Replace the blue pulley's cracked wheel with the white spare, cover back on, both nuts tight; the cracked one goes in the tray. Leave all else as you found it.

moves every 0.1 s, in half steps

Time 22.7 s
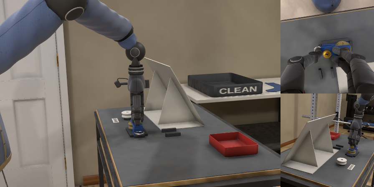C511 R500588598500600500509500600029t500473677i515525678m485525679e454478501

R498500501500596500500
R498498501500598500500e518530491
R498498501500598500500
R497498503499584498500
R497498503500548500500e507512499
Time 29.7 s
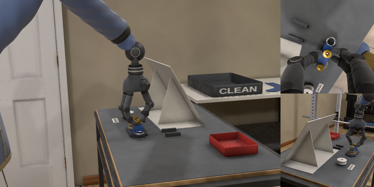C511 R499588597500600500410500457028t500474676i515525678m485524678e441460510

R498500501500602500500
R497498503499602498500
R497498503497600500500e524532488
R498498504498598501500
R498498504500596500500e524532488
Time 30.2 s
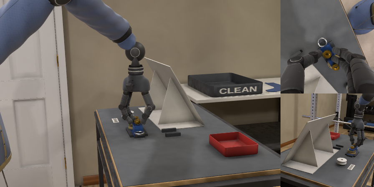C511 R499588598500600500413500549028t500474676i515525678m485524678e447468504

R498498501499596498500
R498498501497598500500
R497498503498598501500e522532490
R497498503500598500500
R497498503499598498500e520530489
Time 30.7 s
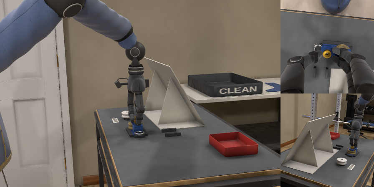C511 R499588597500600500487500599028t500474676i515525678m485525678e453476501

R498500501499596498500
R497498503500598500500e518528493
R497498503500598500500
R498498501500596500500
R498500501500592500500e515526496
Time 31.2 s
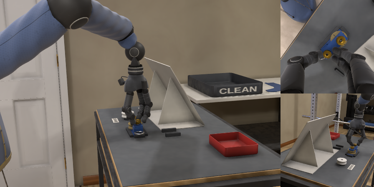C511 R499589597500600500571500570028t500474676i515525678m485525678e457484498

R500498503500558500500
hold
hold
hold
Rt500504501i500495500m500494500e499496506
